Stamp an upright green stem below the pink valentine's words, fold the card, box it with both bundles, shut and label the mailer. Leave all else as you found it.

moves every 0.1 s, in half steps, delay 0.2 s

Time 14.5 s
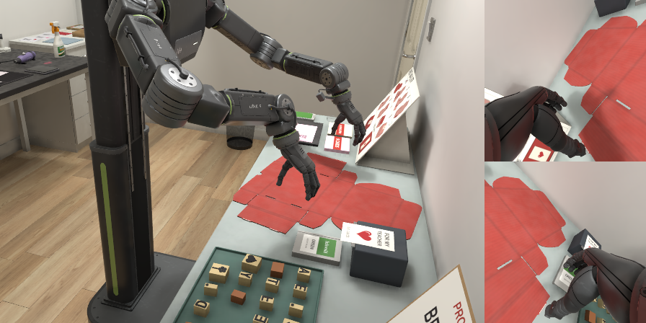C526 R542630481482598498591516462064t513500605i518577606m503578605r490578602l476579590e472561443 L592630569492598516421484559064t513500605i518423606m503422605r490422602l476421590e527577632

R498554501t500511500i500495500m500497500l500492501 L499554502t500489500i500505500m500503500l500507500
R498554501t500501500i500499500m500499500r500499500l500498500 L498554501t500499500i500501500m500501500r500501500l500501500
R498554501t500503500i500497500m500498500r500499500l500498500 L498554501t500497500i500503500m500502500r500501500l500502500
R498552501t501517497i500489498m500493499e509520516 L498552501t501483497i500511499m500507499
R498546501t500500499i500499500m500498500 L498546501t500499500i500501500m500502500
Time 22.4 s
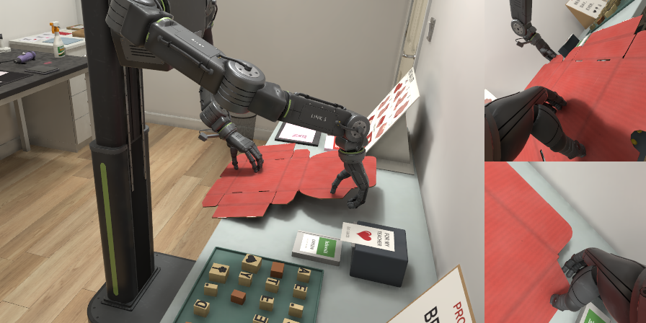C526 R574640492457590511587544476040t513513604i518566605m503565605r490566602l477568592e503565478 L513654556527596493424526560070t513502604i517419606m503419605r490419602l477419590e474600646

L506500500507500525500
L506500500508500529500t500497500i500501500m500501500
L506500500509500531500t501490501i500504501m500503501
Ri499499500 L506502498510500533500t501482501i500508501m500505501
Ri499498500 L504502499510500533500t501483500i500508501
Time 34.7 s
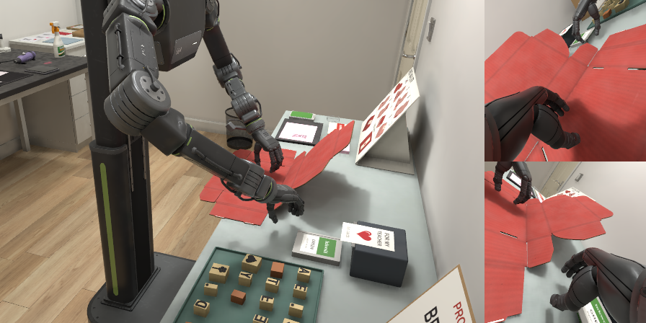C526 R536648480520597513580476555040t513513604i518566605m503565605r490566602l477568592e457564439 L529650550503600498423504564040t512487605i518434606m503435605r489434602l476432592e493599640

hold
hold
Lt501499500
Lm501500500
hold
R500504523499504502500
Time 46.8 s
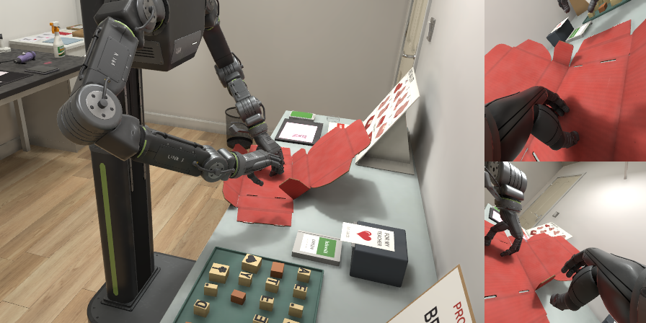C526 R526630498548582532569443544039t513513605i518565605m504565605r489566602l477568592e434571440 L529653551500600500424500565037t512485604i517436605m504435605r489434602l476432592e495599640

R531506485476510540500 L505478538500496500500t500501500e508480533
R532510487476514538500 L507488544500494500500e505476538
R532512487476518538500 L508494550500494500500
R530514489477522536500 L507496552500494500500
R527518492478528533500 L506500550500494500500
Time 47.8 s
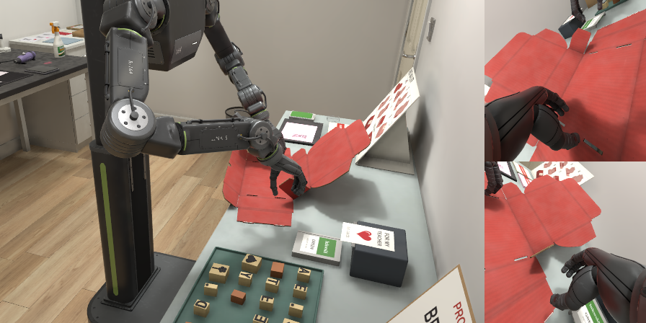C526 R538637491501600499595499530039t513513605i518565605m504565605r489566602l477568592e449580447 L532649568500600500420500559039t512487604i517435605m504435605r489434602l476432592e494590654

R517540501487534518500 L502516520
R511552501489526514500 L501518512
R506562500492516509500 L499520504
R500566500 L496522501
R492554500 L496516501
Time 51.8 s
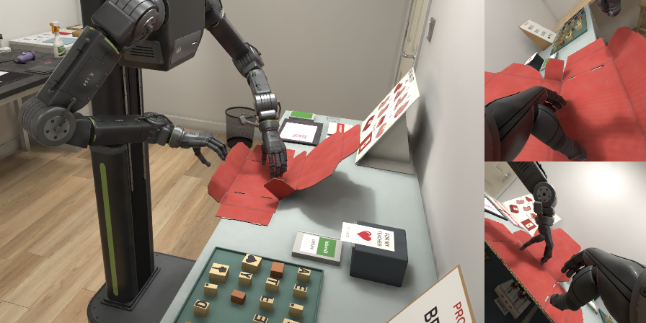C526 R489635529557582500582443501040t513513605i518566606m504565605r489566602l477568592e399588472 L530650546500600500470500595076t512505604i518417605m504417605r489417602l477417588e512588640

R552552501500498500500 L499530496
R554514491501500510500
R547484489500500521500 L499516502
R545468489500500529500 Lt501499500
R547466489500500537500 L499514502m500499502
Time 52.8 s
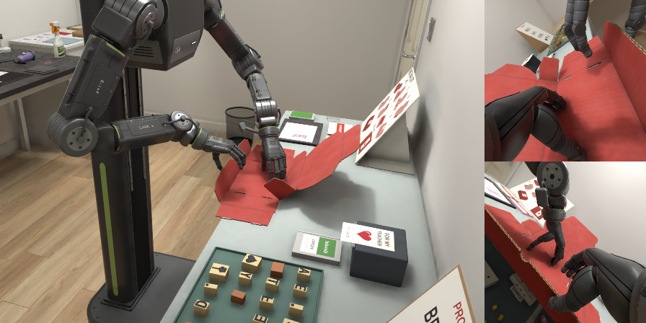C526 R503641531536593500593464501045t514508605i518566606m504565605r489566602l477568592e408598480 L530654544501600499472501596075t512505604i518417605m504418604r489417602l477417588e512590638

Rt498510499 Lm500498502
Rt499511499 Lm500497502
Rt500511499 Lt502498500
Rt500511499
Rt500511499 Lt502498500
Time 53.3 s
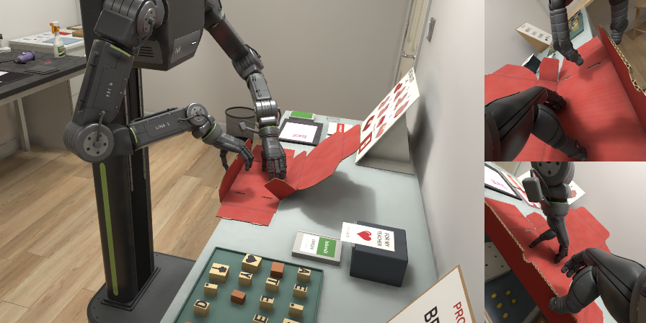C526 R506641531521598500598479502044t512509604i518566606m504565605r489566602l477568592e418602479 L530654544501600499472502596075t512505605i518417605m503418605r489417602l477417588e512590638

Rt500511499 Lm500497502
Rt500511499
Rt501511499
hold
Lt502498501
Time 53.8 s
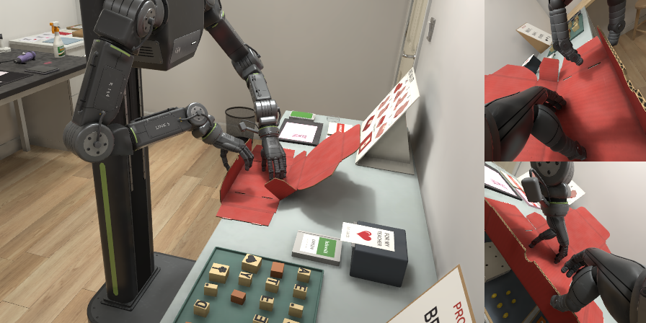C526 R506640531521598500598479502040t512512604i518566606m504565605r489566602l477568592e418602479 L530654544501600498472502596075t512505604i518417605m503417605r489417602l477417588e512590638

hold
hold
R503504497501500502500t501502500i500506500m500506500r500506500l500506500 Lm500496501
R505508496500500508500t501495501i500511500m500512500r500511500l500510499
R507512496499500511500t501486501i500515500m500516500r500515500l500512497
R508516498500502513500t501480499i500513500m500517500r500514500l500512495
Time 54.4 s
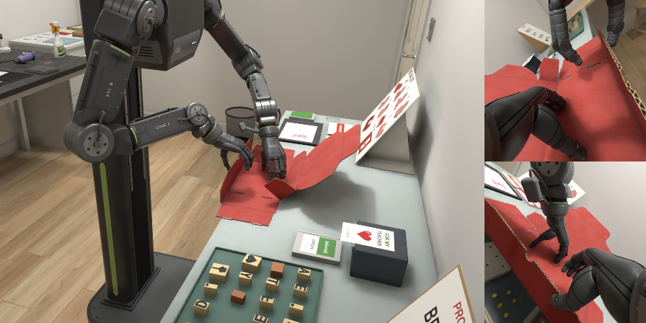C526 R506641531520598501598480502044t512513604i518569606m504569605r489569602l477572592e418602479 L530654544501600498472502596074t512504605i518417605m503417606r489417602l477417588e512590638

R507518496500502513500t500481496i500512498m500513500r500513500l500509496
R507518496500500515500t499487496
R507518496500500515500t498494497i500504499l500503498
R507518496500500515500t499498499
R507516496500500513500t498502500
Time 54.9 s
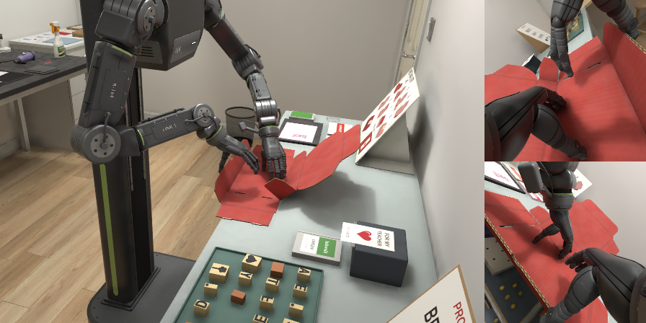C526 R507644531511599500599489502081t515484601i518588604m504589605r489589603l476587586e422603480 L530654545501600498472502596074t513504605i518417605m503417605r489417602l477417588e512590638

R505518496t497505501 Lm500496501
R505520496500500506500t497507502 Lt502499500
R505522496499500504500t495509503
R507526496501500504500t497511504
R509526495501500502500t494513504
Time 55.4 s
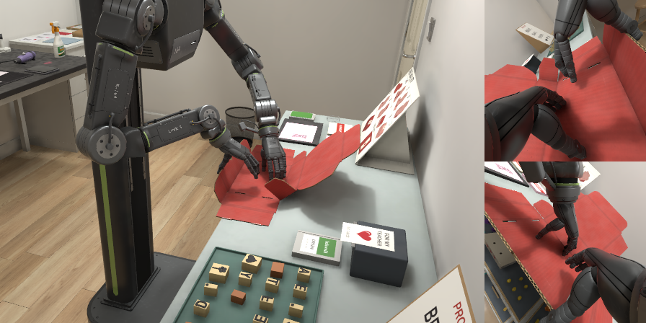C526 R507646531503600500600497502081t516482599i518589604m504590605r489590602l477586587e425604481 L530654545501600499472502596074t512504605i518417605m503416605r489417602l477417588e512590638

R507524496501500504500t500511503
R505522496t500509502 Lt503499500
R503526497t505504501e509502495
R503532497501500502500t502500500e507502496
R503532497t504497499
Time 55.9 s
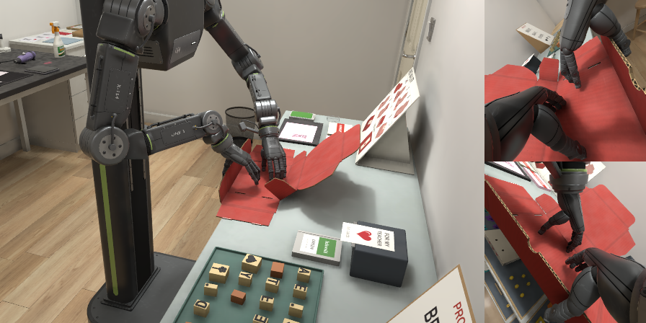C526 R508651530501600500600499502081t512496604i518589604m504590605r489590602l477586587e426605481 L530654545501600498472502596075t513504604i518417605m503417605r489417602l477417588e512590638

R503522497 Lm500496500
Rt501499500
hold
hold
Rt499502500 Lt503500501
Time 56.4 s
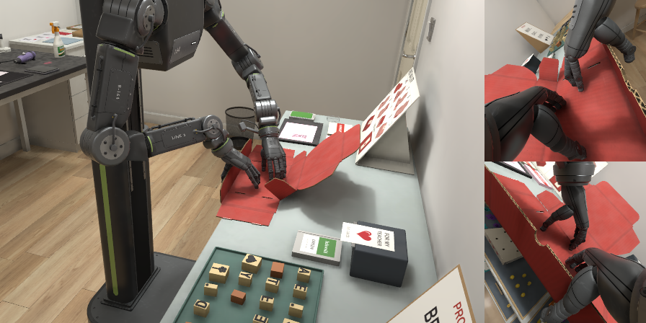C526 R508654530501600500600499502081t517492603i518589604m504590605r489590602l477586587e427605481 L530654545501600499472501596075t512504604i518417605m503417605r489417602l477417588e512590638

hold
Rt498502500m499500500 Lm501496501
hold
Lm501496502
Rm500500501
hold
Rt499500500 Lt502500499
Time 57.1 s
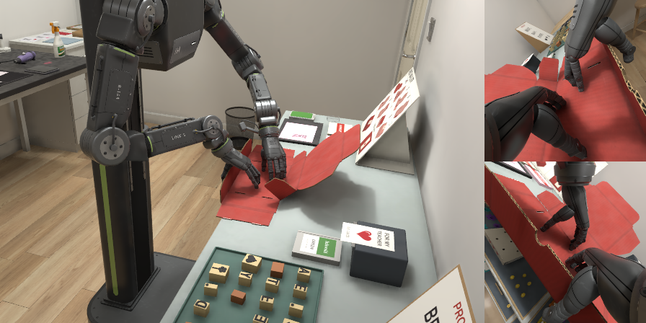C526 R508654530501600500600499502081t515494603i518589604m503590605r489590602l477587586e427605481 L530654545501600499472501596075t513504605i518417605m503417605r489417602l477417588e512590638

hold
hold
Lm501497501
Rt499500501
Lt501500500
hold
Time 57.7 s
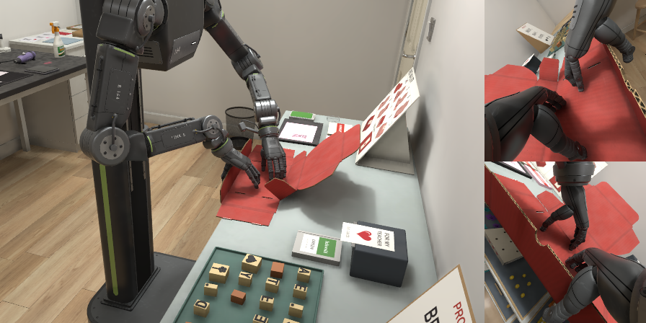C526 R508654530501600500600499502081t514494603i518589604m503590605r489590602l477587586e427605481 L530654545501600498472502596075t513505604i518417605m503417605r489417602l477417588e512590638

Rt499502500 Lt501500501
hold
hold
hold
hold
Lt500499500
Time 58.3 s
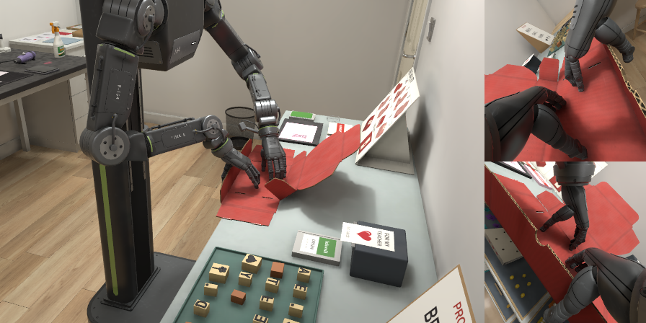C526 R508654530501600500600499502081t513494603i518589604m503590605r489590602l477587586e427605481 L530654545501600498472502596075t513504605i518417605m503417605r489417602l477417588e512590638

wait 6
Lt499500500
Rm500501501
hold
hold
Rm500501500
hold
Lt499500499m501497500
hold
hold
hold
hold
Lt499499501m501498502
hold
hold
hold
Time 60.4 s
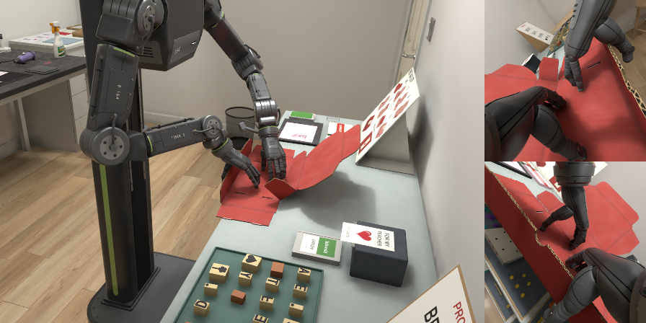C526 R508654530501600500600499502081t513494603i518589604m503590605r489590602l477587586e427605481 L530654545501600499472501596076t513505604i518417605m503416604r489417602l477417588e512590638

hold
hold
hold
hold
hold
hold
hold
Lm502498502
Lt498499500
hold
hold
Lm502498501
hold
Rm500501500
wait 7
L499508502t499498500i500501500
L502472506503500503500t500493500i500507500m500505500r500506500l500505502e514482511
L504432515501496502500t500488500i500512500m500511500r500511500l500510503e515468531
L519404542493486498500t500489500i500512500r500512500
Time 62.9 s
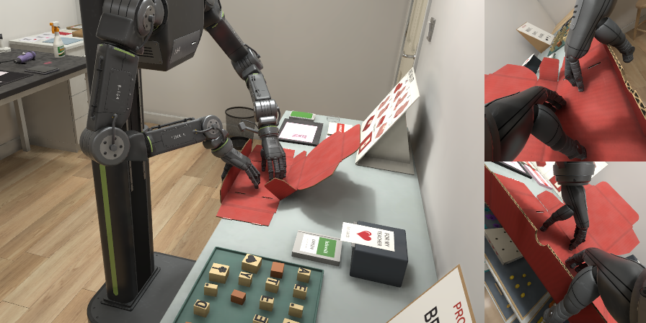C526 R508654530501600500600499502081t513494603i518589604m503590605r489590602l477587586e427605481 L530653545501600499472502596074t512503605i518418605m503416606r489417602l477417588e512590638

L526402574486474494500t500489500i500510500m500511500r500511500l500509501
L537412598479466492500t500496500i500505500m500505500r500505500l500507501
Rm499500501 L542426609479466492500t500496500i500503500m500505500r500504500
L552452614481476491500t500494499i500504499m500502499
L561480616483488492500t502477495i500512498m500506498
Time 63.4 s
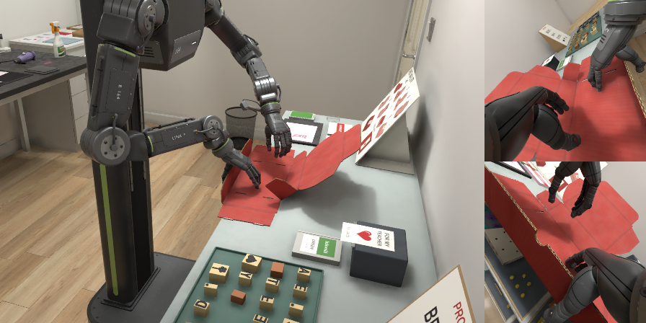C526 R508654530501600500600499502081t513494603i518589604m503591605r489590602l477587586e427605481 L535636557505599491458510590044t513489605i518433605m504431606r489432602l476432592e510582651

L570506617488498495500t500498500i500501500m500501500
L572520612491504496500t500507501i500496501m500501501
Rm500499500 L562522590
L548518563497502497500
L535514542498502499500t500502500
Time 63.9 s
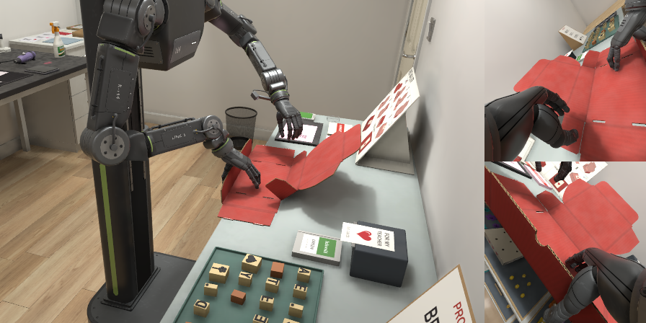C526 R508654530501600500600499502081t513494603i518589604m503591605r489590602l477587586e427605481 L547634580509598481454521586036t513484604i518436605m504434605r489434602l476433592e505566668

Rt500501500m500499501 L528514531
L524514526498502501500
Rm500498501 L521516521498504501500e547454482
L533526522502502499500e568446468
Rm500498501 L558552514509496502500e588464437
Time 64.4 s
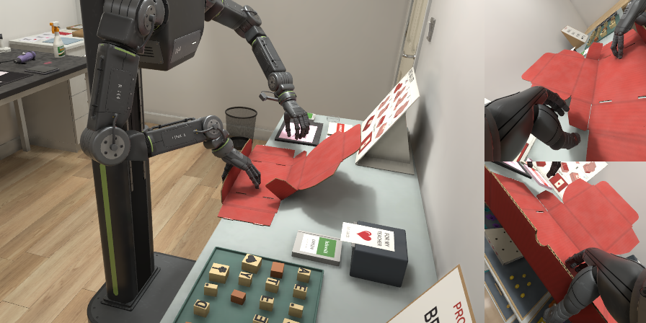C526 R508654530501600500600499502081t513494603i518589604m503590605r489590602l477587586e427605481 L553637588510597479456523587040t513487604i518435605m504435605r489434602l476433592e508558669

Rt501500500 L566568497514494504500e576500426
L547562476514494504500e528550452
L518548461509494504500e473592485
Rm500498501 L497536461507492502500e444606502
L479524462502492499500e431602507
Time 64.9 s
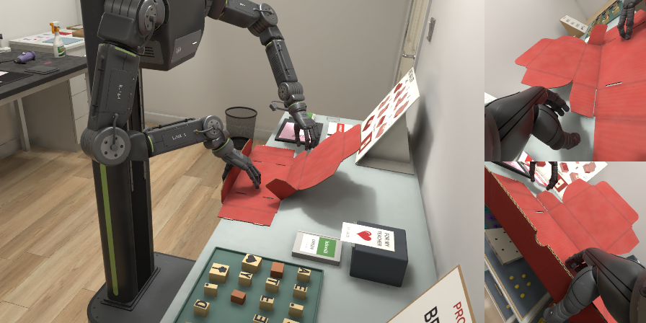C526 R509654530501600500600499502081t514494603i518589604m504589605r489590602l477587586e427605481 L563647588508598484454518587040t513487604i518435605m504435605r489434602l476433592e522554659

Rt499500500 L462514463494490495500e422590510
L447496484484490488500
L439478513474490483500
L428468517472490481500
L417466501477488484500
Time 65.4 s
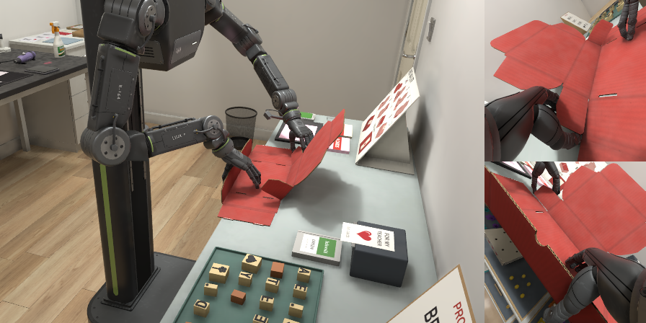C526 R509654530501600500600499502081t514494603i518589604m504590605r489590602l477587586e427605481 L557650580511597480450523583040t513487604i517434605m504435605r489434602l476433592e510573660

L420470469486486489500
L434474444494484493500
Rm500498501 L459484422499484496500i501500500
L481496408499484498500
L501514402502484499500i501499500
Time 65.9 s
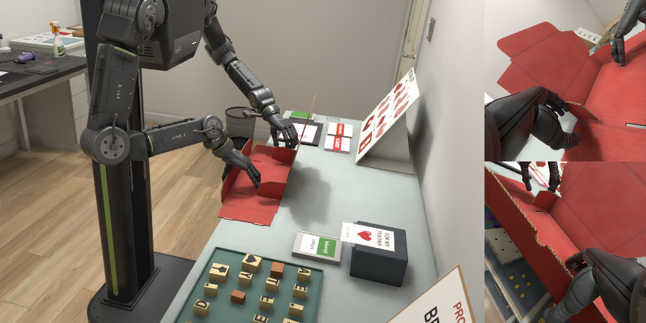C526 R508654530501600500600499502081t513494603i518589604m503590605r489590602l477587586e427605481 L543644575521593469446537575040t513487604i517435605m504435605r489434602l476433592e485584664

L512528405502486499500
Rm500497501 L507514458502494499500i500498500
L496488530500504500500
L491468592
L497460618502504501500
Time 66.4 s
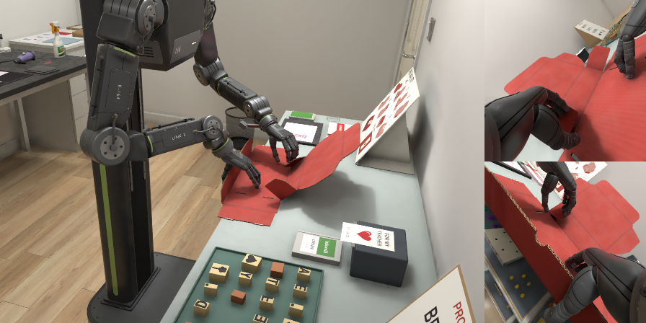C526 R508654530501600500600499502081t513494603i518589604m504590605r489590602l477587586e427605481 L543646559524593472440537571040t513487604i518435605m504435605r489434602l476433592e476600647

L509454589506492507500
L519448544509478510500i500501500
Rm500496501 L527450492512466513500
L529460456515460514500
Rm500496501 L525488449512464511500
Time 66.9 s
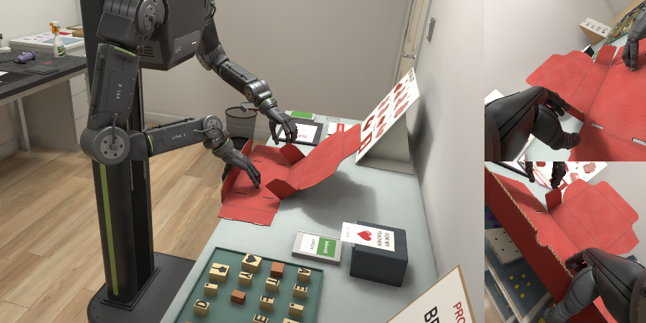C526 R508654530501600500600499502081t513494603i518589604m503590605r489590602l477587586e427605481 L543637576522594476436533569040t513487604i518434605m504435605r489434602l476433592e476588662

L515518460509476508500
L491528482505486503500
L465522500502494501500
L443516512
L438514516
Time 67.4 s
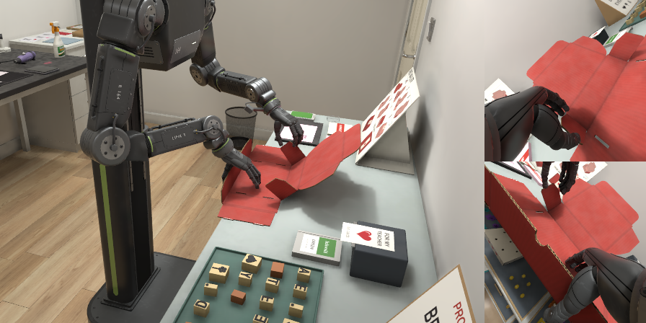C526 R508654530501600500600499502081t513494603i518589604m503590605r489590602l477587586e427605481 L546637569520597486422524557040t513487604i518435605m504435605r489434602l476433592e473600647

Rm500496501 L463510509
L499500498
L519496494r501502500
Rm500495501 L519496494
Rm500495501 Lr500501500
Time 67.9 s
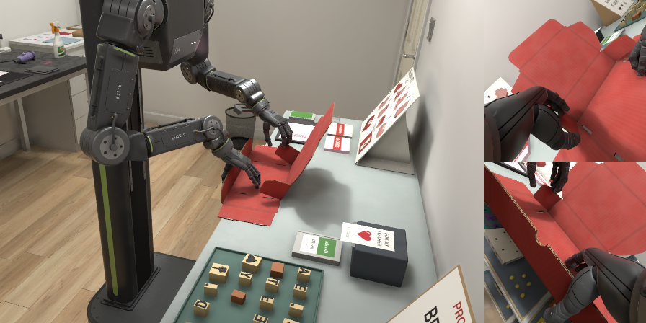C526 R508654530501600500600499502081t513494603i518589604m503591605r489590602l477587586e427605481 L539638571520597486421525556040t513487604i518435605m504435605r489434602l476433592e464599649

Lr500501500
hold
hold
Lr500501500
Rm500495502
L501502498
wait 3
L502502499
Rm500494501
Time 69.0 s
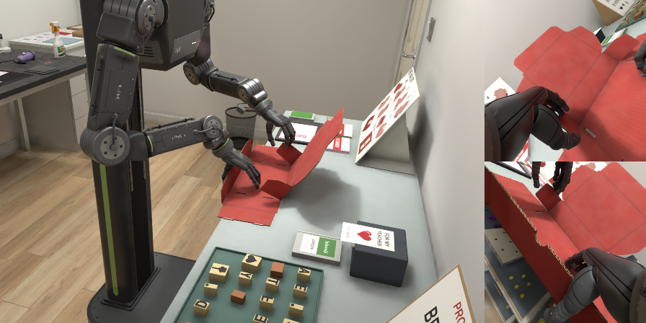C526 R508654530502600500600498502081t513494603i518589604m503590606r489590602l477587586e427605481 L540638570520597486421524557040t513487604i518435605m504435605r490434602l476433592e467600648

hold
L502496499r499500500
L502476501497504497500
L500458506493508492500r500499500
L485462521485514486500
L468480532479520479500
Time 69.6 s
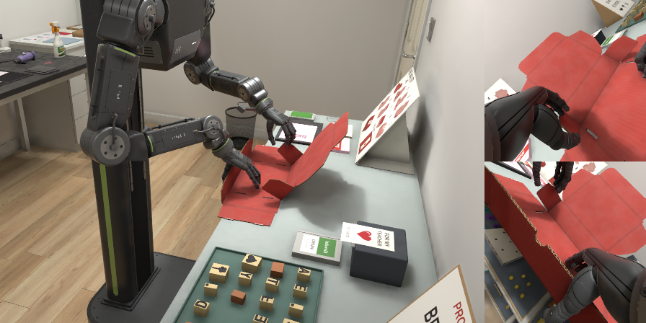C526 R508654530502600500600498502081t513494603i518589604m503590605r489590602l477587586e427605481 L541636571521597485422525557040t513487604i518435605m504435605r489435602l476433592e467599649

L453494541476526474500
L442502544473526472500
L424500547473524472500
L406498548474518474500
L387494548476512476500
